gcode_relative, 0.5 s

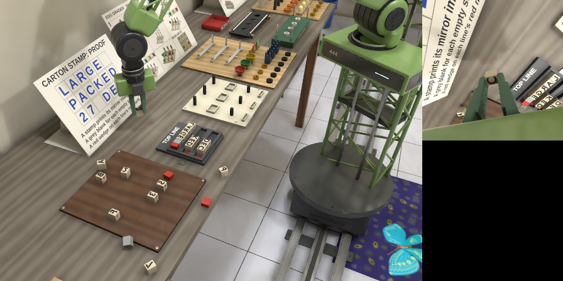R 909 -223 895, 0 0 -100, -96 27 0, 21. Base. Camera 1324 701 1611, -46 -61 -64, -80 60 0

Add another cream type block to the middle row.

G91 G1 X-42.4 Y52.7 Z5.6 A0.2 B-0.2 C47.3 S11.0
